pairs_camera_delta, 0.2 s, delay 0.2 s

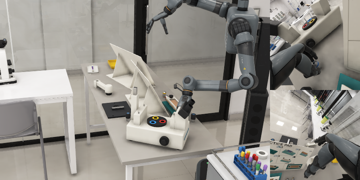R 144 -372 2328, -2 92 39, -98 -9 17, 96, tips 17 -13 122, 29 106 123, 6 107 125, -18 107 121. L 276 165 2210, -2 91 41, 37 -37 85, 30, tips 17 -24 123, 26 -70 124, 6 -70 124, -13 -40 67. Base. Camera 1059, 2 -92 -39

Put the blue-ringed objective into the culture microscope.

R: position x=+0 y=+0 z=+0 thumb thumb_x=+0 thumb_y=+0 thumb_z=+0 | L: position x=+0 y=+1 z=+1 rotation rx=+0.0 ry=+0.0 rz=+0.0 grip=-9 thumb thumb_x=+0 thumb_y=-5 thumb_z=+0 index index_x=+0 index_y=+5 index_z=+0 middle middle_x=+0 middle_y=+5 middle_z=+0 ring ring_x=+0 ring_y=+0 ring_z=-1 | base forward=+0 left=+0 turn_left=+0.0
